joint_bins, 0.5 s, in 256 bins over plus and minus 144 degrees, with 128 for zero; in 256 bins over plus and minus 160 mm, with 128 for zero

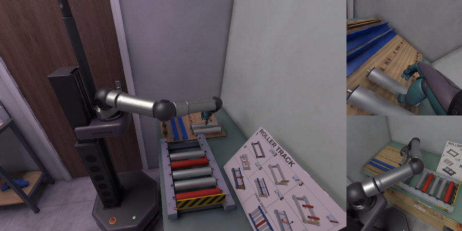R joints 32 90 75 59 -44 64 -76, 652 84 74, 0 3 -100, 2 100 3, 44, tips 15 17 124, 23 77 126, 6 77 125, -10 40 66, -22 39 59. Torso joints 736. Base. Camera 325 -833 745, 9 83 -55, 99 -13 -3

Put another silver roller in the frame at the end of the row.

128 131 127 127 128 127 126 93 128 132 128 128 124 128 128 124 128 128 128 128 128 128 128 128 128 128 128
